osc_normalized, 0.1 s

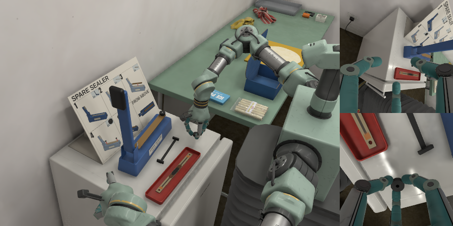R 435 -159 47, -2 6 -100, 53 -84 -6, 22, tips 0 -16 146, 17 10 146, -18 10 146. L 472 408 222, 53 -54 -65, 50 -42 76, 63, tips 0 40 146, 34 -20 147, -34 -20 147. Base. Camera 102 903 968, 32 -74 -59, -90 -44 6

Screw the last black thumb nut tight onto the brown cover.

[-0.001, 0.037, 0.130, -0.014, -0.001, -0.020, 0.90, 0.000, 0.000, 0.000, 0.000, 0.000, 0.000, 0.000, 0.000, 0.000, 0.000, 0.000, 0.000, 0.000, 0.000, 0.000, 0.11, 0.000, 0.000, 0.000, 0.000, 0.000, 0.000, 0.000, 0.000, 0.000, 0.000, 0.000, 0.000]
